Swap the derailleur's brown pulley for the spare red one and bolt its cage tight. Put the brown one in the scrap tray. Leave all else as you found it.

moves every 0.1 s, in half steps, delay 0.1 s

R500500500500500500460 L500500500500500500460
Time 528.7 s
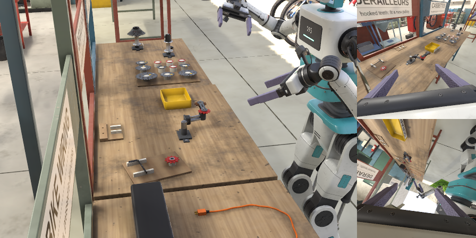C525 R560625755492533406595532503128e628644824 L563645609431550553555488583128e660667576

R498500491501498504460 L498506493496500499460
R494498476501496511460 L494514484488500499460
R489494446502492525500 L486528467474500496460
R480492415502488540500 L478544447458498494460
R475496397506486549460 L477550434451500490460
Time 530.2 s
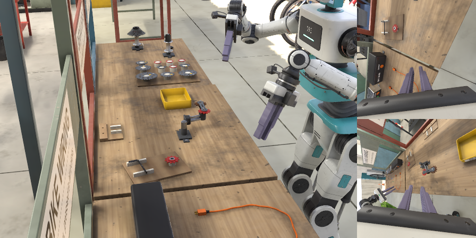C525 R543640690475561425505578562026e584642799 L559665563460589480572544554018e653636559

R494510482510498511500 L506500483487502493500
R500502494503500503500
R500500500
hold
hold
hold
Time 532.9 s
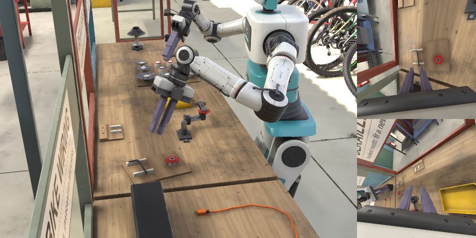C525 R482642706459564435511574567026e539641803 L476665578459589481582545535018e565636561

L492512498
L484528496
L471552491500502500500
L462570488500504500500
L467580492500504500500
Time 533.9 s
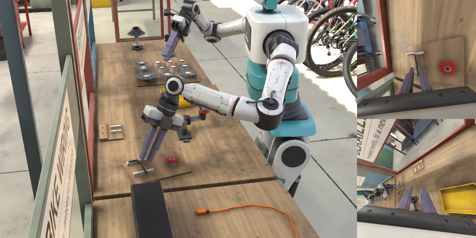C525 R481642706459564435511574567026e539641804 L467689575459589482583545533018e564644564

L500500500
hold
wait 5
L497512497500498500500
L491522494500496500500
L489526493
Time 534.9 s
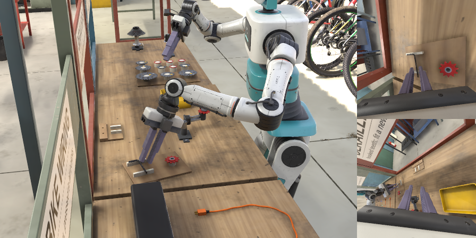C525 R481642706459564435511574567026e539641804 L466691575459589481583545534018e564644564

L489524493
L492520498
L494514499
L497506497
hold
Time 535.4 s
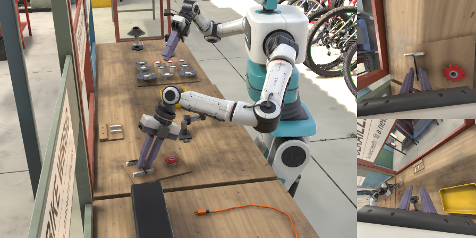C525 R481642706459564435511574567026e539641804 L464697574459589481583545534018e563647566

hold
L500500500500500500482
hold
hold
hold
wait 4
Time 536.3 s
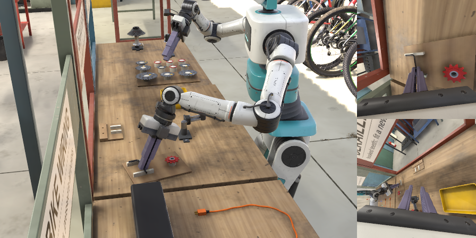C525 R481642706459564435511574567026e539641804 L464697573459589481583545534004e563647566

L500480502
L502460509502502500500
L503444544508508500500e489496501
L504440583516516500500
L506450615520522501500
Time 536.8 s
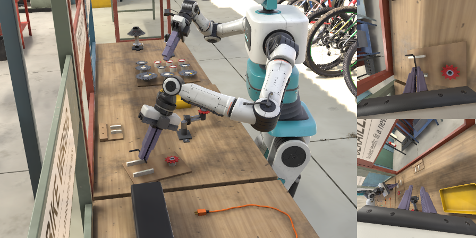C525 R481642706459564435511574567026e539641803 L464687580459590487584543533004e562646565

L508462632524526502500
L508468638526526503500
L508468638526528503500e470524528
L508466638526528503500e467528531
L510466639526528504500e467526533
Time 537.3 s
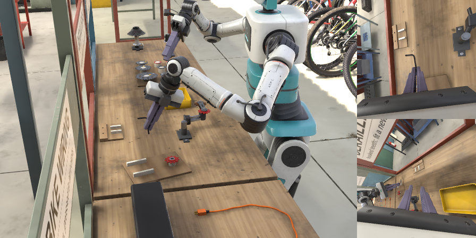C525 R481642706459564435511574567026e539641803 L467677616457589517590539521004e555649570

L510464639525528506500e466526537
L509464636525528508500e467526541
L509464636527528509500e466526545
L511464637527526509500e467528547
L511462637526526511500e466528553
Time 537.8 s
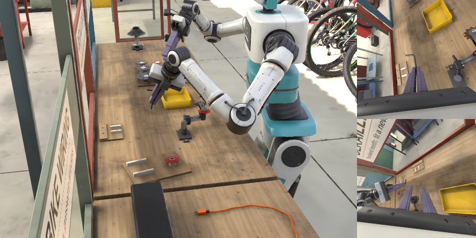C525 R481642706459564435511574567026e539641804 L470667654461578548591542506004e546656581

L511462635526526511500e467526558
L511464627524524510500e471524559
L510466616524520510500e476522556
L507476586518514509500e485518544
L505484553511508505500
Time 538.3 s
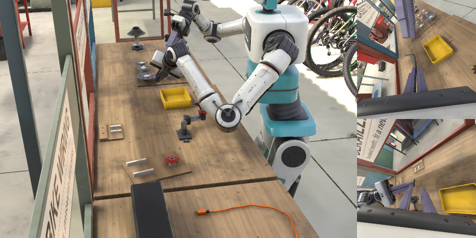C525 R481642706459564435511574567026e539641803 L473658688467561572587550497004e537663597

L502492523506504501500
L500498506502502500500
hold
hold
R493510488500502500500
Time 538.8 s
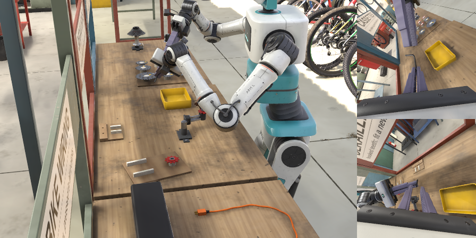C525 R481642706459564435511574567026e539641803 L474656693468558575586551496004e535664600

R486522476500504498500
R481530468
R481530468
R484528473
R485522478
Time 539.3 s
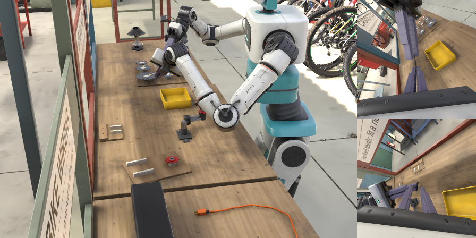C525 R477648699459565436513573567026e536644799 L474656693468558575586551496004e535664600

R490516483
R493510488
R497506495
hold
hold
